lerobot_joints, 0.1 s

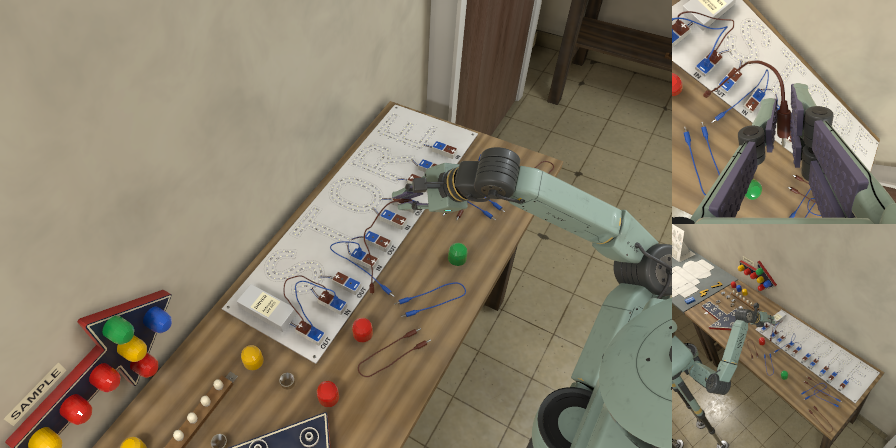R joints 96 110 -50 103 -74 78 -23, 682 -236 1162, 72 0 -69, 48 -72 50, 11. Torso joints 567. Base. Camera 296 473 2102, 40 -49 -78, -83 -54 -8
{"j1.pos": 95.7, "j2.pos": 110.4, "j3.pos": -50.0, "j4.pos": 102.9, "j5.pos": -74.2, "j6.pos": 77.9, "j7.pos": -22.8, "grip.pos": 9, "t1.pos": 567.1, "forward.pos": 0.0, "left.pos": 0.0, "turn_left.pos": 0.0}

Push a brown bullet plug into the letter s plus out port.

{"j1.pos": 100.0, "j2.pos": 109.4, "j3.pos": -47.8, "j4.pos": 111.4, "j5.pos": -75.8, "j6.pos": 70.9, "j7.pos": 0.1, "grip.pos": 8, "t1.pos": 567.1, "forward.pos": 0.1, "left.pos": 0.2, "turn_left.pos": 0.0}
